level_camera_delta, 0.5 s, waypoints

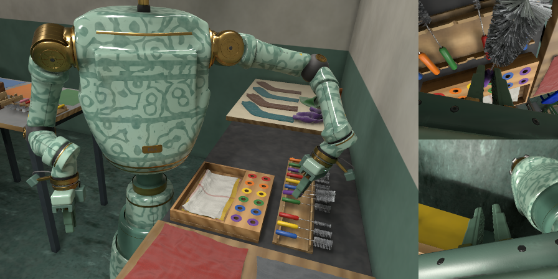R -352 600 671, 2 99 -13, -18 13 97, 15. L 293 537 778, -39 92 -1, -63 -28 -72, 13. Base. Camera 646, 2 43 90, 100 -5 0

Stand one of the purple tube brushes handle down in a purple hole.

R500500500 L479484475451541482497 B500500500
